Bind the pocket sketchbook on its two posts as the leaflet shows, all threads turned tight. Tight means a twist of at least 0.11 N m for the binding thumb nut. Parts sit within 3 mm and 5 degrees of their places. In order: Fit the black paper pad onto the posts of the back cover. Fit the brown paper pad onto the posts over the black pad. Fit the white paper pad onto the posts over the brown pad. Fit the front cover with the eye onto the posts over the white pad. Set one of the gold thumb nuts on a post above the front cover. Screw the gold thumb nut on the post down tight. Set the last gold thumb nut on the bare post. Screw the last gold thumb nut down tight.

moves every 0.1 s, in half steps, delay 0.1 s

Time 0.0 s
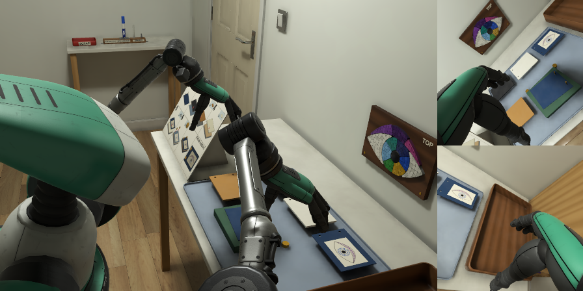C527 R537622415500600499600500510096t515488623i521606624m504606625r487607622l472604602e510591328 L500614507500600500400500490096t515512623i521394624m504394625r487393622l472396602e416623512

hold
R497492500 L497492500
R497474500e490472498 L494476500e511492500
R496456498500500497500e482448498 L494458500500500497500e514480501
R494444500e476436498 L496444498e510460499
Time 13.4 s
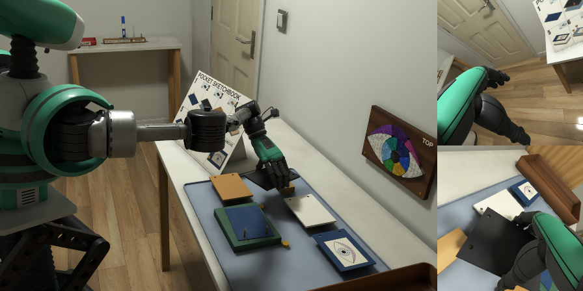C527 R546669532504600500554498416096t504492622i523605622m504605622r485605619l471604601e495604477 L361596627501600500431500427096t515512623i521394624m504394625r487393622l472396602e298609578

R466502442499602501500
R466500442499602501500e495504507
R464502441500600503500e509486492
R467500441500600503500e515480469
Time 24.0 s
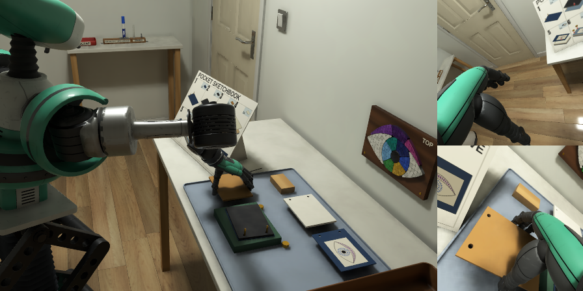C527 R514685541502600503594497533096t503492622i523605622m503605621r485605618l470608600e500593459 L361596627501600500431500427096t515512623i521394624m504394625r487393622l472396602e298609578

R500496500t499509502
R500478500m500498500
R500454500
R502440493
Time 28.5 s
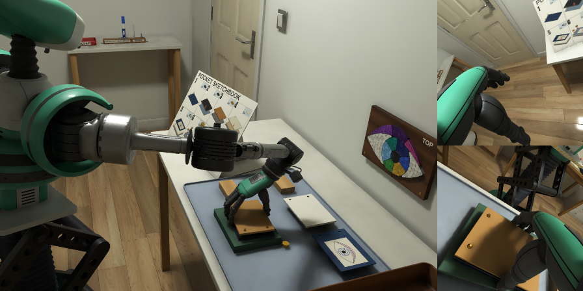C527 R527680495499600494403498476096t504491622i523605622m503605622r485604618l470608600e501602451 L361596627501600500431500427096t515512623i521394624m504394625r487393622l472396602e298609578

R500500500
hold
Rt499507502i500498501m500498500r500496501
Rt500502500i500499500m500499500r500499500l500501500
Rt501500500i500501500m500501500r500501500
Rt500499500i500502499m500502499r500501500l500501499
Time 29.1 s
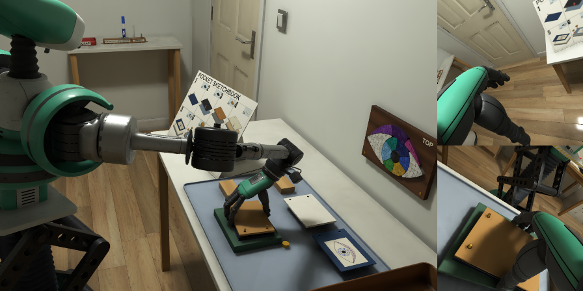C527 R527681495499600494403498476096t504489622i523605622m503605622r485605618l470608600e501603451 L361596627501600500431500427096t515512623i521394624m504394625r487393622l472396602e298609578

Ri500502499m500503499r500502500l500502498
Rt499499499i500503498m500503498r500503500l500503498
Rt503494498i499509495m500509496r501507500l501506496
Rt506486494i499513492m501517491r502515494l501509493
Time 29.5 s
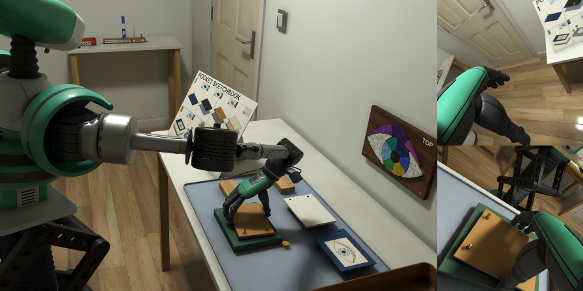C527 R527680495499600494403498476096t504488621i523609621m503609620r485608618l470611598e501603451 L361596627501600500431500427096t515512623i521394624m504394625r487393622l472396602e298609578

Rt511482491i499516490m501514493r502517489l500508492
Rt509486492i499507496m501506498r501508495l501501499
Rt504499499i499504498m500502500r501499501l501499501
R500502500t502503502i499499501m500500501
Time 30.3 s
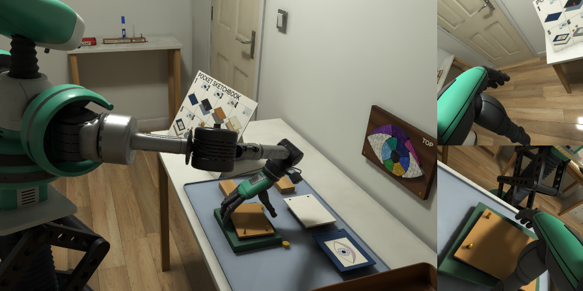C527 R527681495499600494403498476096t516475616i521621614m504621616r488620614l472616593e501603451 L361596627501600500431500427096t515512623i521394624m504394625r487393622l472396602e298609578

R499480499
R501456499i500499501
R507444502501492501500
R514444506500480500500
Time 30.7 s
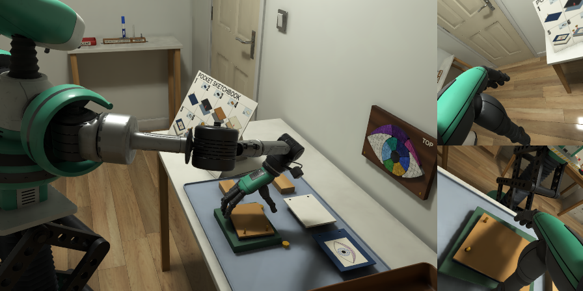C527 R528675494499600494403498475096t515476616i521618617m504619617r488620614l472616593e501601449 L361596627501600500431500427096t515512623i521394624m504394625r487393622l472396602e298609578

R522462509500450500500
R531480513500418500500
R536492516499400499500
R543498517499396499500e494482544
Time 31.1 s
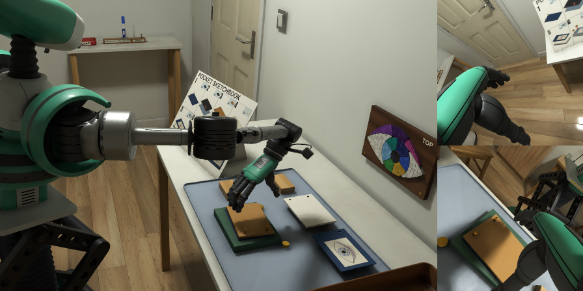C527 R533668497501600495423498436096t515476616i521618617m504619617r488620614l472616593e501598456 L361596627501600500431500427096t515512623i521394624m504394625r487393622l472396602e298609578

R545500516499394499500
R546500517500394497500
R546500517500392497500
R546500517499392499500
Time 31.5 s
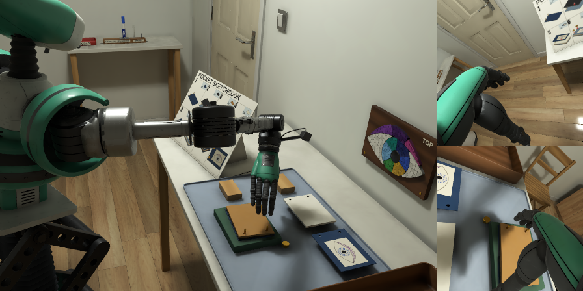C527 R543668500505600498491498400096t515476616i521618617m504619617r488620614l472616593e500594461 L361596627501600500431500427096t515512623i521394624m504394625r487393622l472396602e298609578

R546500517497394500500
R546500517497394500500e501478448
R545502516500392500500e503494435
R545500516500392500500e500502426
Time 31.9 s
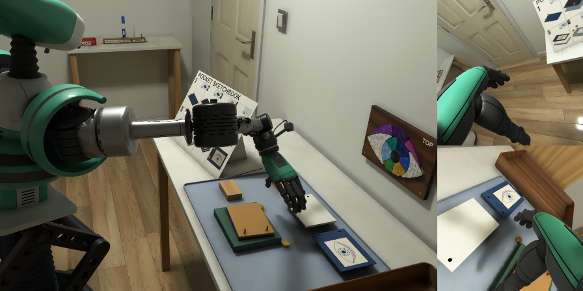C527 R553668504505600500565497424096t515476616i521618617m504619617r488620614l472616593e501590453 L361596627501600499431500427096t515512623i521394624m504394625r487393622l472396602e298609578

R545500516499394499500
R546502517499394499500
R542506516500396500500
R536510513500404500500e495522459
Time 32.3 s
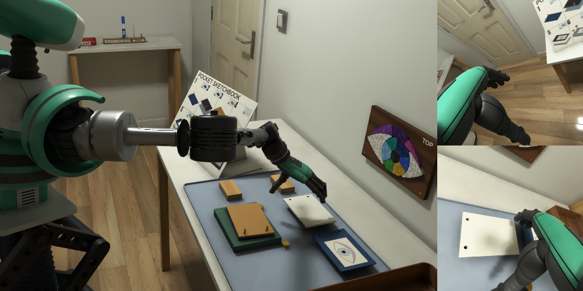C527 R563668508502600502600498493096t515476616i521618617m504619617r488620614l472616593e500590439 L361596627501600500431500427096t515512623i521394624m504394625r487393622l472396602e298609578

R536522513501436499500
R538534511501470499500
R531540513501488499500
R522538509
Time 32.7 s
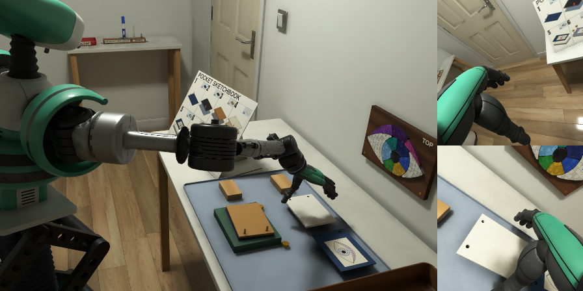C527 R571674511501600502595498532096t515476616i521618617m504619617r488620614l472616593e500594437 L361596627501600500431500427096t515512623i521394624m504394625r487393622l472396602e298609578

R513524505
hold
hold
hold
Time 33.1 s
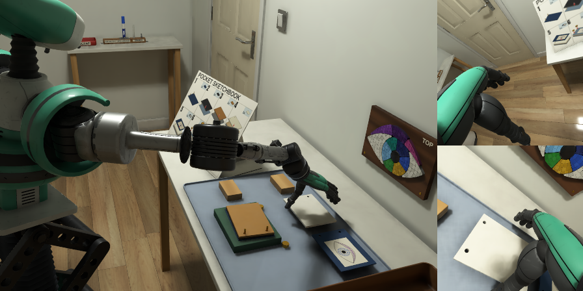C527 R573678512502600503594498533096t515476616i521618617m504619617r488620614l472616593e500596441 L361596627501600500431500427096t515512623i521394624m504394625r487393622l472396602e298609578

R497514497
R499530496
R500536497
R499532499
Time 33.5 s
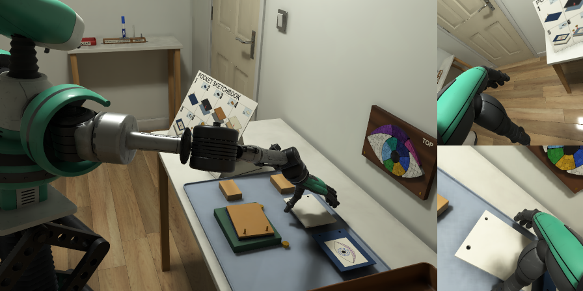C527 R573682511502600503594497533096t515476616i521618617m504619617r488620614l472616593e500598441 L361596627501600500431500427096t515512623i521394624m504394625r487393622l472396602e298609578

R499518499
hold
R500498500
hold
Rt497501501i501498502m500498502r499498502l498496503
Rt498505504i501494503m500494502r499494503l497497503
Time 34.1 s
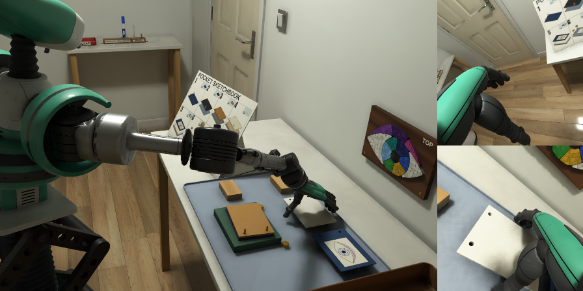C527 R573685511502600503594497533096t515476616i521618617m504619617r488620614l472616593e500599442 L361596627501600500431500427096t515512623i521394624m504394625r487393622l472396602e298609578

Rt498510506i502494503m499494502r498494503
Rt495507503i501494503m499494502r498494502l499498502
Rt491515503i501494502m500494501r498494502
Rt491514502i500494502m500494501r499494502l501496503
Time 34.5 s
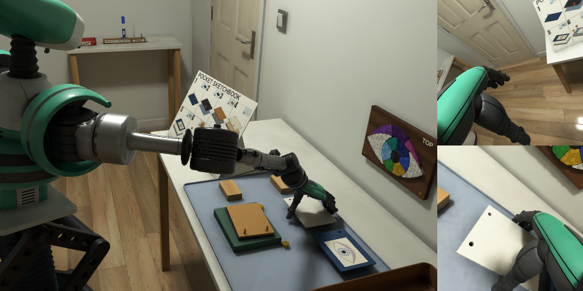C527 R573685511502600503594497533096t509484621i523611621m503612620r485612617l469613597e500599442 L361596627501600500431500427096t515512623i521394624m504394625r487393622l472396602e298609578

Rt494510502i500494502m500494501r500494502l501496503
Rt498506501i500494501m500496501r501494502l501497502
Rt501507502i499494501m500495501r501494501
Rt503510503m500495501r501494501
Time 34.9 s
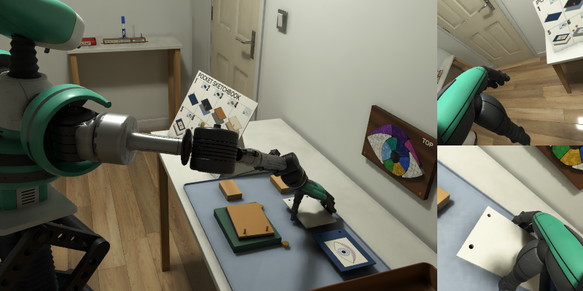C527 R573685511502600503594497533096t502493622i523606622m503606621r485606620l470608600e500599442 L361596627501600500431500427096t515512623i521394624m504394625r487393622l472396602e298609578

Rt501512503r500494501l500499500
Rm500497501r500494501l500499501
Rt499513502i500497501l501498501
R500498500m500498500
R500478500
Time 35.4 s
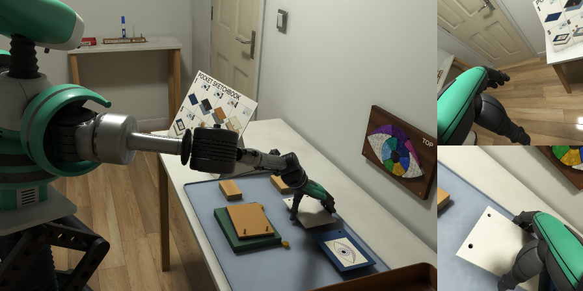C527 R573685511502600503594497533096t503492622i522605622m503605622r485605620l470607601e500599442 L361596627501600500431500427096t515512623i521394624m504394625r487393622l472396602e298609578

R500454500
R496438498
R486436497501506501500
R479450495501534501500
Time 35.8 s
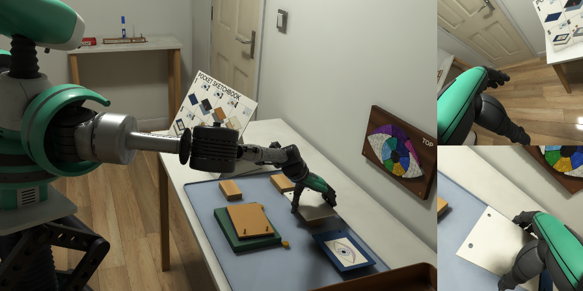C527 R572677511502600503594497533096t503493622i523606622m503605622r485605619l471606601e500596439 L361596627501600500431500427096t515512623i521394624m504394625r487393622l472396602e298609578

R472470493500564500500
R463484493500588500500e504486534
R456492491499602501500e506488560
R451498488499608501500e504496570
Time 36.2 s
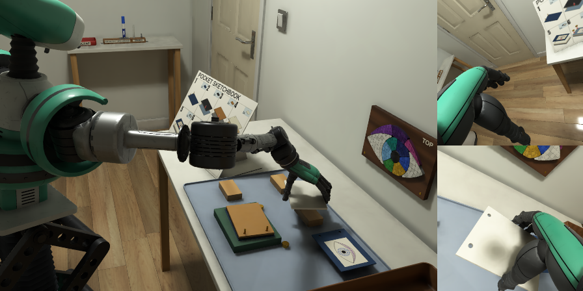C527 R566670509503600503600498491096t503493622i523606622m503605622r485605619l471606601e500593440 L361596627501600500431500427096t515512623i521394624m504394625r487393622l472396602e298609578

R448500488499608501500e501504575
R447500487499608501500
R447500487499608501500
R447502487499608501500
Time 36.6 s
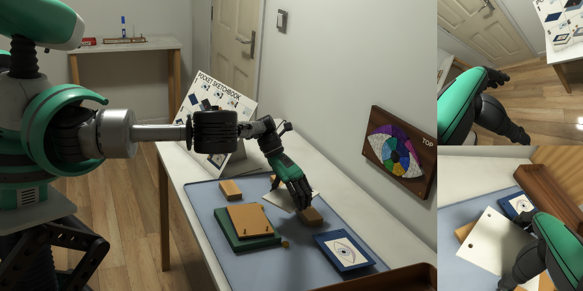C527 R556669507504600501563498423096t503493622i523606622m503605622r485605619l471606601e501593454 L361596627501600500431500427096t515512623i521394624m504394625r487393622l472396602e298609578

R445502488500608503500
R445502488500608503500
R447502487500608503500
R448502485500606503500e498508507
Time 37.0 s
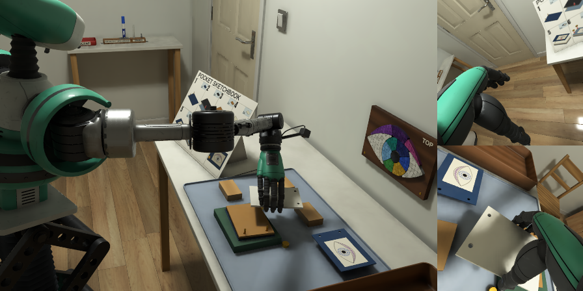C527 R544669504503600498488498401096t503493622i523606622m503605622r485605619l471606601e499598464 L361596627501600500431500427096t515512623i521394624m504394625r487393622l472396602e298609578

R448502485500606503500e504502483
R450500487500606503500
R454504485500598503500
R465508489500576503500
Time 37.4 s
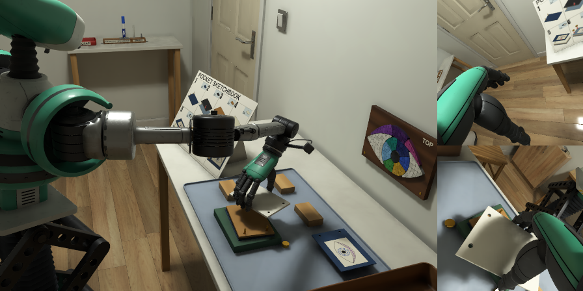C527 R533669501500600496422498438096t503493622i523606622m503605622r485605619l471606601e500600461 L361596627501600499431500427096t515512623i521394624m504394625r487393622l472396602e298609578

R476514492501554501500
R486522497501528501500
R492526500501510501500
R496518501
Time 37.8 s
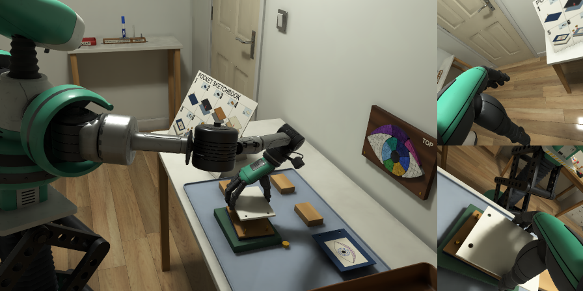C527 R528672499499600497403498475096t503493622i523606622m503605622r485605619l471606601e501602451 L361596627501600500431500427096t515512623i521394624m504394625r487393622l472396602e298609578

R499506499
hold
hold
R502502487
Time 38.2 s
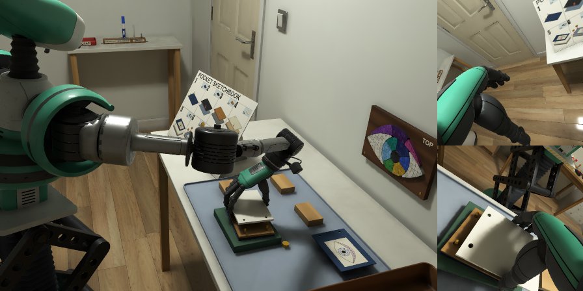C527 R527675499498600497403497476096t503493622i523606622m503605622r485605619l471606601e501603451 L361596627501600500431500427096t515512623i521394624m504394625r487393622l472396602e298609578

R502504476499498499500
R504504475
R502506482499500499500
R500508489
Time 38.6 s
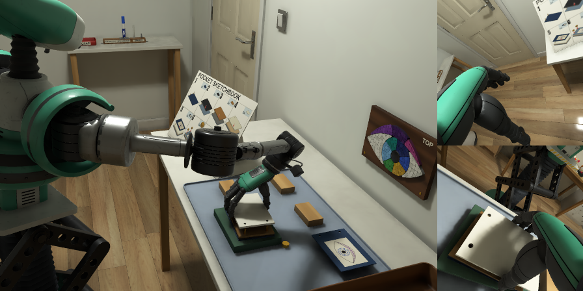C527 R528676496499600497403498475096t503493622i523606622m503605622r485605619l471606601e501603448 L361596627501600500431500427096t515512623i521394624m504394625r487393622l472396602e298609578

R500510497
R500510500
R499510501
R500506500
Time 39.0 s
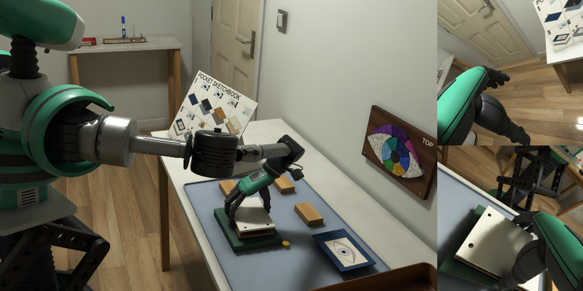C527 R528678494499600496403498475096t503493622i523606622m503605622r485605619l471606601e501604448 L361596627501600500431500427096t515512623i521394624m504394625r487393622l472396602e298609578

hold
hold
hold
R499504499
R499508499500500497500
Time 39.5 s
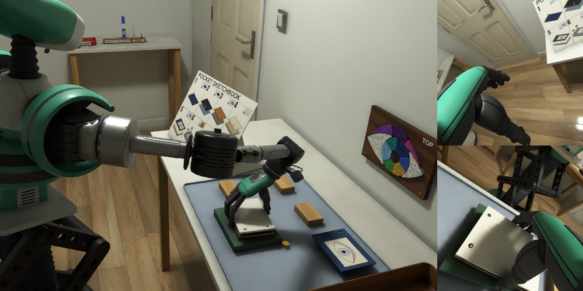C527 R528679494499600496403498475096t503493622i523606622m503605622r485605619l471606601e500604448 L361596627501600500431500427096t515512623i521394624m504394625r487393622l472396602e298609578

hold
R500502500500500500500
hold
hold
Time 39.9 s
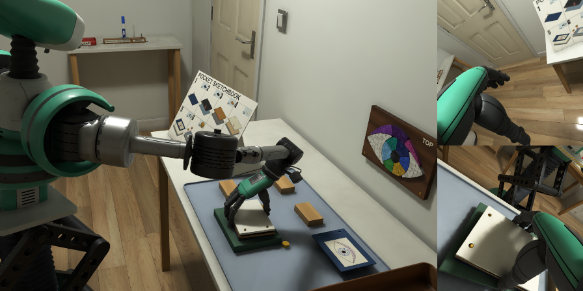C527 R528680494500600496403499475096t503493622i523606622m503606621r485605619l471606601e500604448 L361596627501600500431500427096t515512623i521394624m504394625r487393622l472396602e298609578

Rt499509502i500497501m500498500r500495501l500499501
Rt500503500i500499500m500499500r500498500
Rt500499500i500501500m500501500r500501500l500501500
Rt500499500i500502499m500502499r500501500l500502498
R500500500i500502498m500502498r500502500l500503498
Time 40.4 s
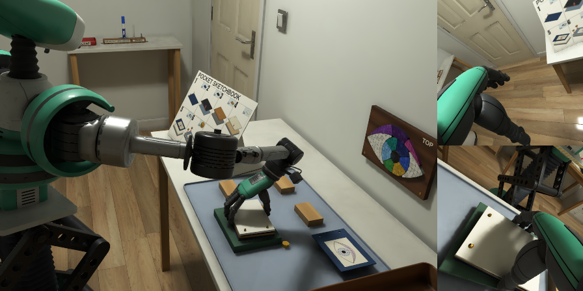C527 R528680494500600496403499475096t503490622i523607621m503606621r485606619l471606601e500605448 L361596627501600500431500427096t515512623i521394624m504394625r487393622l472396602e298609578

Rt500499500i500503498m500503498r500502500l500503498
Rt501495499i500508496m500507497r500505500l500506496
Rt505487495i499516491m500513494r502511495l500510492
Rt508481491m501517491r502518488l499512489
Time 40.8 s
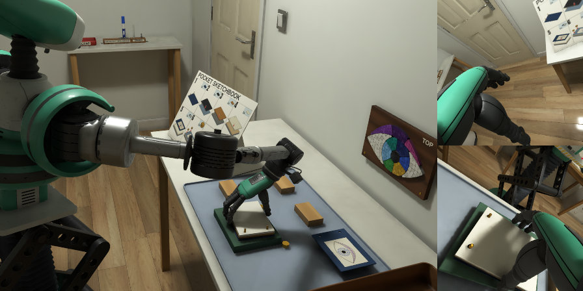C527 R528680494500600496403499475096t504487621i523613618m503612618r485611619l471610598e500605448 L361596627501600500431500427096t515512623i521394624m504394625r487393622l472396602e298609578

Ri499506497m501507498r502505497l500504496
Rt504495497i499506496m501506497r501503498l500503497
R500502500t501501500i499503498m500502500l501500500
Rt503502500i500501499m500501500r500501499l500502498
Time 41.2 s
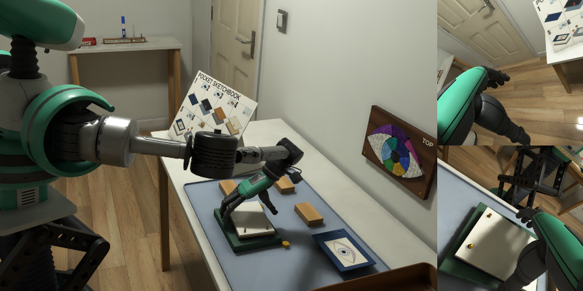C527 R528680494500600496403499475096t512472614i521626611m504625612r487621613l471616593e500605448 L361596627501600500431500427096t515512623i521394624m504394625r487393622l472396602e298609578

R499502499t503501500i500498502m500498502
R499502499i500496503m500496503
R500500500t501500500i500496503m500496503
R500480500i500496503
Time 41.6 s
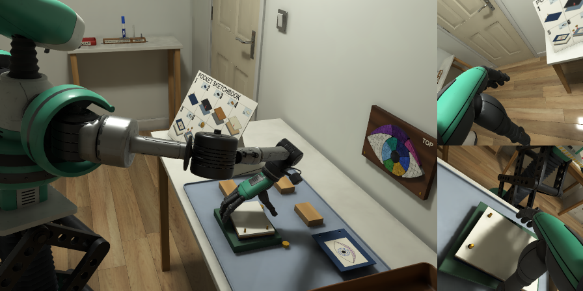C527 R528681494500600496403499475096t514473614i521624612m504623615r487622612l472616593e500605448 L361596627501600500431500427096t515512623i521394624m504394625r487393622l472396602e298609578

R501456499
R507444496500492500500
R517446492500478500500
R533464486500446500500
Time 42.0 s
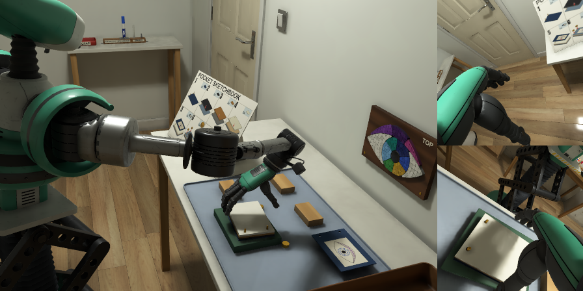C527 R529672494500600496404499471096t515473614i521621615m504621616r487622612l472616593e501602446 L361596627501600500431500427096t515512623i521394624m504394625r487393622l472396602e298609578

R546482479499414499500e501484534
R555494477499398499500e500480527
R559498475499394499500
R562500473499394499500
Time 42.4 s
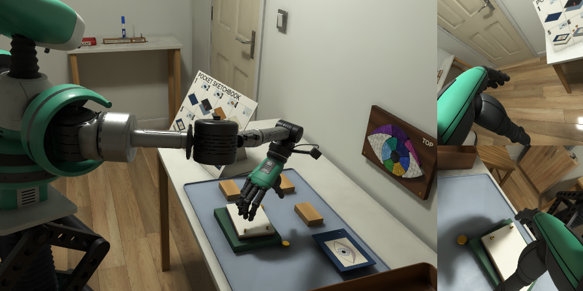C527 R539668489502600498440500420096t515473614i521621615m504621616r487622612l472616593e501598451 L361596627501600500431500427096t515512623i521394624m504394625r487393622l472396602e298609578

R563500471499394499500
R563500471499392499500
R565500473499392499500
R565500473499392499500
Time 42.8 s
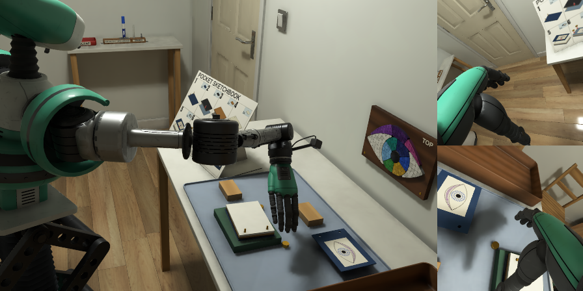C527 R553668483503600500515499401096t515473614i521621615m504621616r487622612l472616593e501595445 L361596627501600500431500427096t515512623i521394624m504394625r487393622l472396602e298609578

R562500473499392496500e484490414
R562500473499392496500
R562500473500392497500
R562500473500392497500
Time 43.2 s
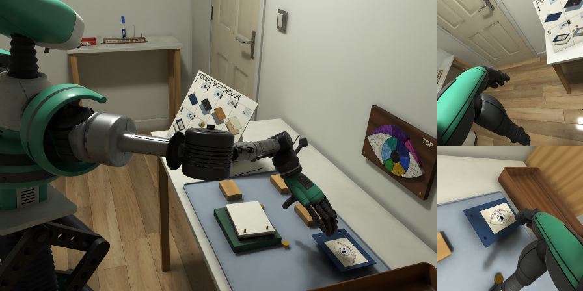C527 R566668478503600502581499442096t515473614i521621615m504621616r487622612l472616593e497593428 L361596627501600500431500427096t515512623i521394624m504394625r487393622l472396602e298609578

R560500474499394496500
R552504477499408496500
R542508480500422497500
R536514483502438496500
